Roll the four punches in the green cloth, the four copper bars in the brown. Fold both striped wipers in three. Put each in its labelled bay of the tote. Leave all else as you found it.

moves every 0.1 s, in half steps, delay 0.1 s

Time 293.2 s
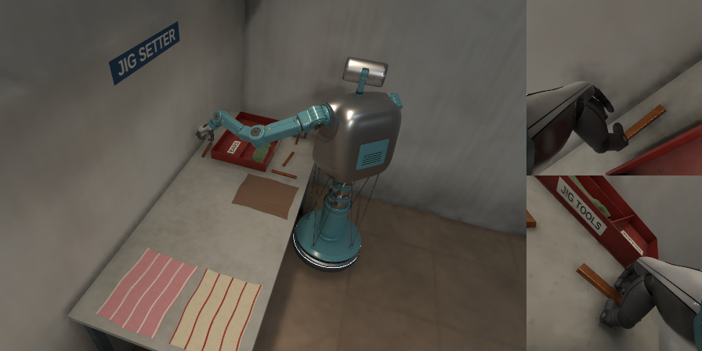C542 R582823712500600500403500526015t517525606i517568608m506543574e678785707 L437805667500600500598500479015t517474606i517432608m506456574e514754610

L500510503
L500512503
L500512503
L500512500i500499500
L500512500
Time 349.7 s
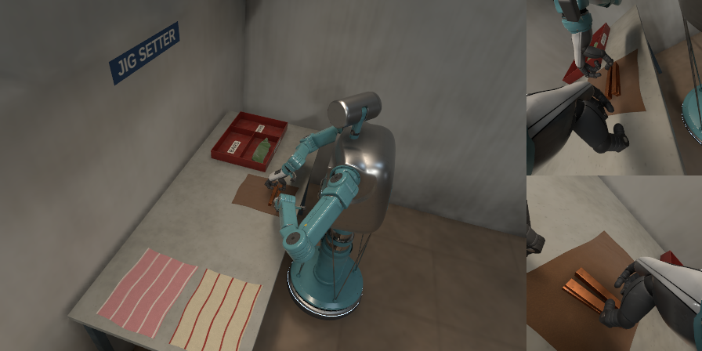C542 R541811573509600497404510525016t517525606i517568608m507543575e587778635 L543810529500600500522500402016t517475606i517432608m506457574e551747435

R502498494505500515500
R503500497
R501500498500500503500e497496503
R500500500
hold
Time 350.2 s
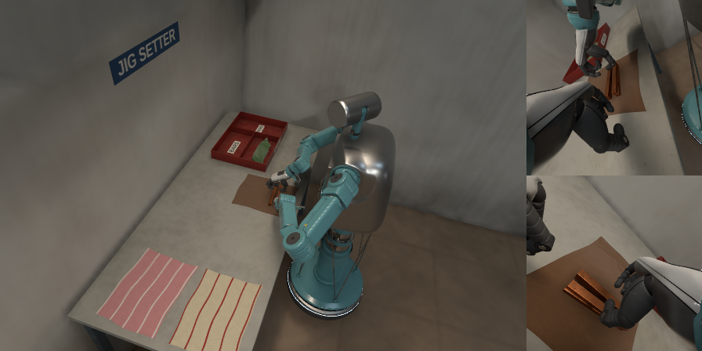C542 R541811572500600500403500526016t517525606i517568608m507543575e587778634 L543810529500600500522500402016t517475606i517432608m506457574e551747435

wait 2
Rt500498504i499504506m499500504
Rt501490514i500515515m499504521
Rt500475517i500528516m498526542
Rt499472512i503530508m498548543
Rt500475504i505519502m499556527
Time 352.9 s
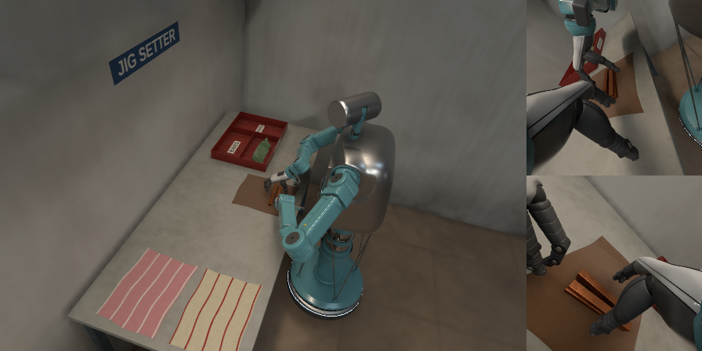C542 R541812572500600500403500525092t515493624i521598627m504602625e587778634 L545811530500600500515500401093t516507624i521402627m504398625e550747436

R500514500t500503500 L515504510500512500500t500496500i500499499m500505500
R500514500i500500499m500495500 L512506510500512500500i500498499m500505500
R500514500t500505500i500497498m500495500 L509504511500512500500t499497499i500502498m500505500
R500516500i500497498m500495500 L509502511500512500500t499496500i500503498m500505500
R500514500t500504500i500505499m500495500 L508502507500512500500t500496500i500504498m500505500
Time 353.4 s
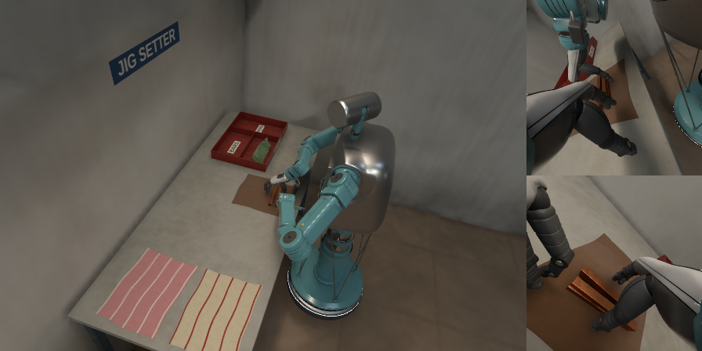C542 R541816572500600500403500525082t515499625i521595627m504596625e589779634 L548812533500600500504500400082t515501625i521405627m504405625e548749438

R500510500t500504500i500511499m500495500 L506504505500512500500t500495500i500500499m500505500
R500508500i500498500m500499500 L505502504500512500500i500504500m500505500
R500508500t500501500i500499500m500498500 L503500503500512500500t500496500i500505500m500505500
Rt500503500i500494499m500496500 L502500501500510500500t500496500i500505500
R500502500i500492499 Lt500498500i500501500m500501500
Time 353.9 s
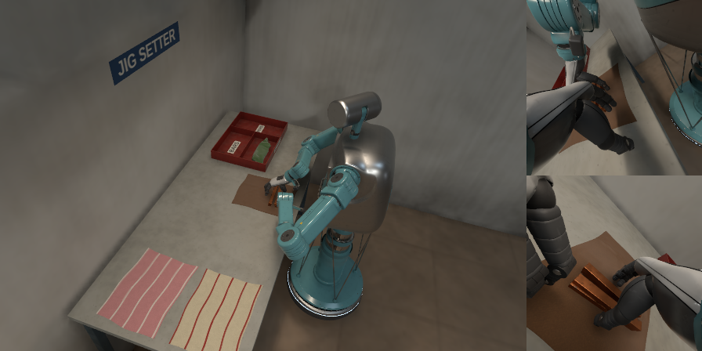C542 R541818572500600500403500525075t516504625i521597626m504591625e590780634 L549812534500600500494500400070t515495624i521410625m504412625e547749440

Ri500491499 Lt500493500i500503500m500502500
Rt500503500i500501500m500498500 Lt500499500i500501500m500501500
Rt500509500i500500501m500497500 Lt500495500i500505500m500502500
Rt500503500i500495500 Lt500499500i500503500m500503500
Ri500497500m500498500 Lt500496500i500505500m500505500
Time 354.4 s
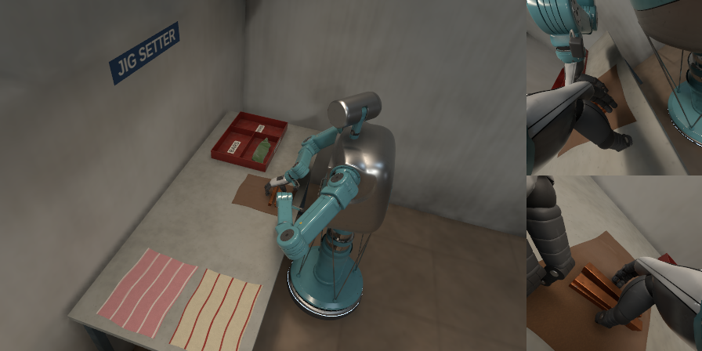C542 R541819572500600500403500525065t516509625i521592626m504586625e590780634 L550812534500600500491500400060t515490625i521415625m504415625e546749440

Ri500498500 Li500502500m500502500
Rt499500500 Lt500499500i500502500m500502500
Rt500505500i500497500m500498500 Lt500498500i500502500
Rt500501500i500500499 Lt500494500i500505500m500503500
Rt500502500i500497500m500497500 Lt500499500i500501500m500501500
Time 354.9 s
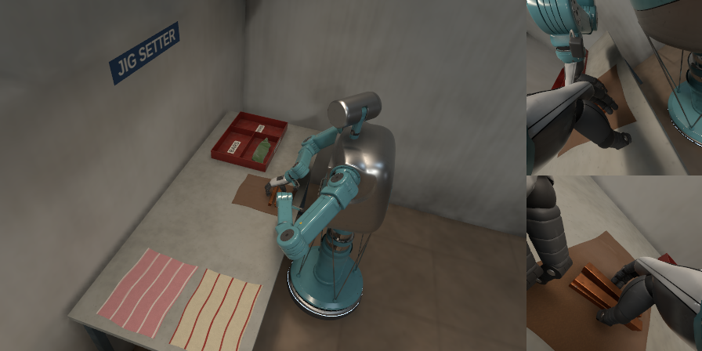C542 R541819572500600500403500526057t515513625i521586626m504583625e590780634 L550812534500600500491500400052t515486625i521420625m505419626e546749440

Ri500496500 Lt500501500
Ri500495500 Lt500503500
Ri501500500
Rt500505500i500498500m500498500
Rt500503500i500496500m500497500
Rt500503500i500497500m500499500
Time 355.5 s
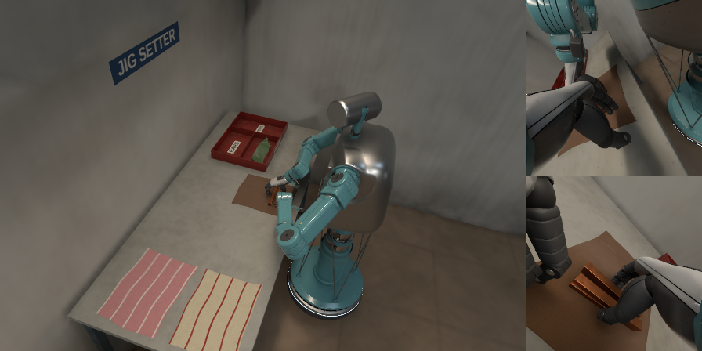C542 R541819572500600500403500525052t515514625i521582626m504580625e590780634 L550812534500600500491500400051t515486625i521421625m505420626e546749440

Rt500506499i500495499m500497499
Rt500507499i500495499m500497499
Rt500509499i500494500m500496500
Ri500495500m500497500
Rt500508499i500493500m500496500
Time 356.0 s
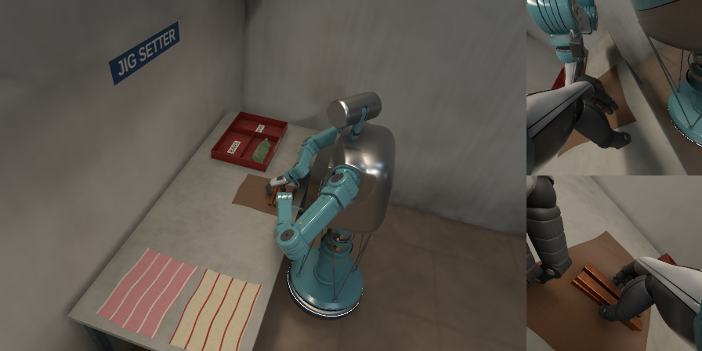C542 R541819572500600500403500525041t515520624i521576625m504576625e590780634 L550812534500600500491500400051t515486625i521421625m505420626e546749440

Rt500497500i500501500m500498500
Rt500499500i500499500m500501500
Rt500497500m500498500
Rt500502500i500498500m500499500
Rt500506500i500496500m500498500
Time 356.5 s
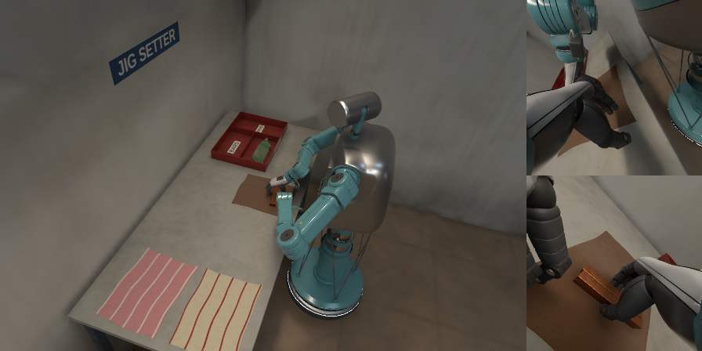C542 R541819572500600500403500526037t515522624i521573625m504574625e590780634 L550812534500600500491500400051t515486625i521421625m505420626e546749440

Rt500499500i500499500m500501500
Rt500502500i500497500m500499500
Rt500506499i500495499m500498500
Rt500506499i500496499
Rt501508499i500496499m500498500
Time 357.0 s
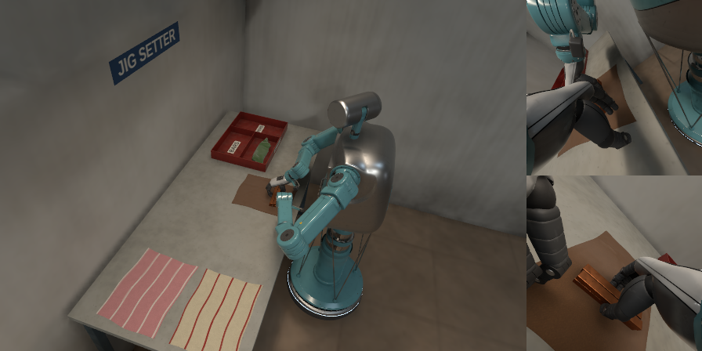C542 R541819572500600500403500526033t515523624i521571625m504572625e590780634 L550812534500600500491500400051t515486625i521421625m505420626e546749440

Ri500496499
Rt501508498i500494499m500497499
Rt500504499i500495499
Rt500506499i499494499m500497500
Rt500507499i499494499m500497500
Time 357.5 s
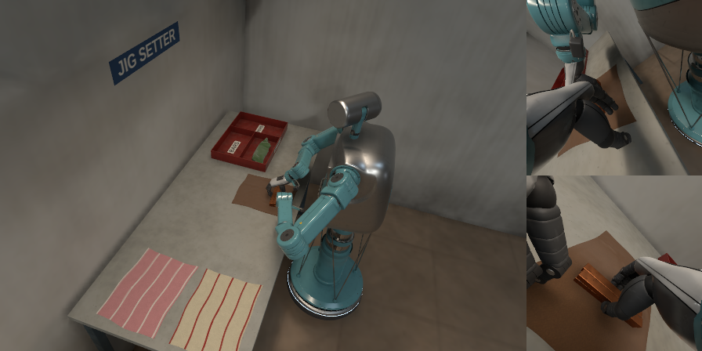C542 R541819572500600500403500525029t515526624i521569625m504570625e590780634 L550812534500600500491500400051t515486625i521421625m505420626e546749440

Rt500508499i499494499
Rt501509498i500493499m500497499
Rt501510498
Rt500506498i500495499
Rt500509498i500493498m500497499
hold
Rt501510498
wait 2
R502500501t500505499i500497500m500498500
R500500503502500501500t499500500i500499500m500499500
Rt500499500i500501500m500501500
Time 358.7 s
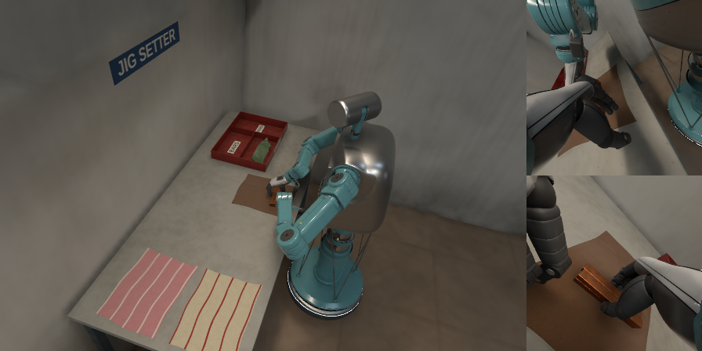C542 R541819572500600500403500525028t515526624i521569625m504569625e590780634 L550812534500600500491500400051t515486625i521421625m505420626e546749440

Rt500498500i500501500m500502500
Ri500502500
hold
Rt500497500i500504500m500504500
Rt500497500
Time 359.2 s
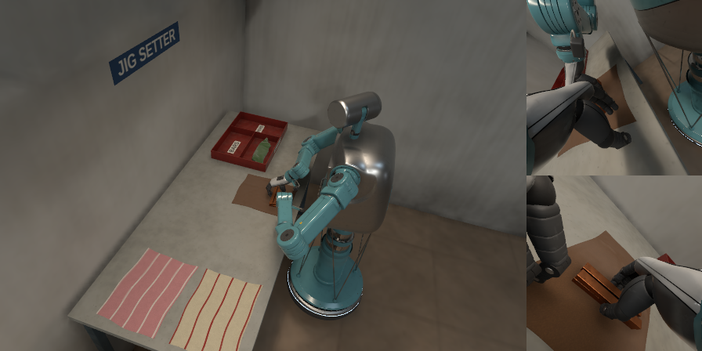C542 R541819572500600501403500526035t515522624i522572626m504572625e590780634 L550812534500600500491500400051t515486625i521421625m505420626e546749440

Ri500503499m500503499
Rt500498499i500500499
R500498500t500496500i500502500m500503500
R500494500t499496499i499503500m500503500
R500486500t499495500i499505500m500503500
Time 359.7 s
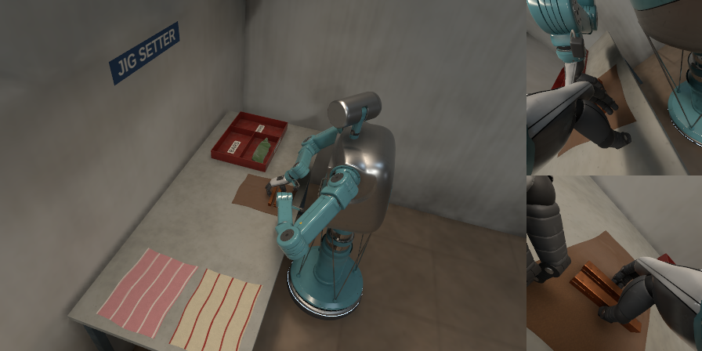C542 R541819572500600501403500526046t516516624i522577625m504577625e590780634 L550812534500600500491500400051t515486625i521421625m505420626e546749440

R502478501t500498500i499503500
R502478501i500501500
hold
Rt500501500
hold
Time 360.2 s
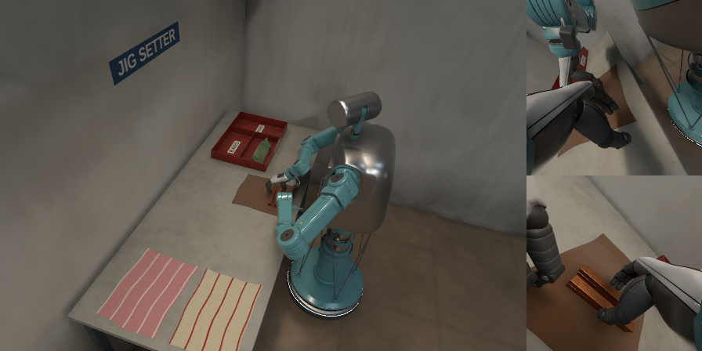C542 R541815572500600501403500526051t515514624i521580625m504580625e589779634 L550812534500600500491500400051t515486625i521421625m505420626e546749440

hold
R503496503500496500500
R506494505500490500500e500490518
R512488513498480499500e504482535 L500500503500502500500
R518484519498472499500e511478549
R520484520500468500500 L502502504500504500500
R521488518500466500500 L502502504
